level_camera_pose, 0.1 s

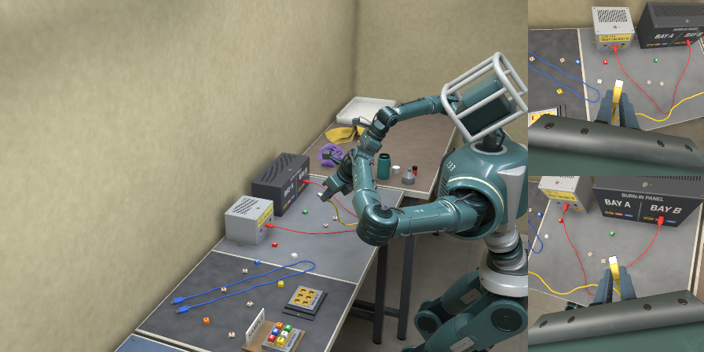R 308 860 1890, -54 84 -1, -1 0 100, 13. L 171 826 1562, -42 80 43, 71 0 70, 13. Base. Camera 1066, -1 43 90, 100 3 0
R577715722446584499499500600013 L543706640458580543571500570013 B500500500

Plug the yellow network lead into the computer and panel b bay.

R580718727447584505508499600000 L548712653457582538566500575000
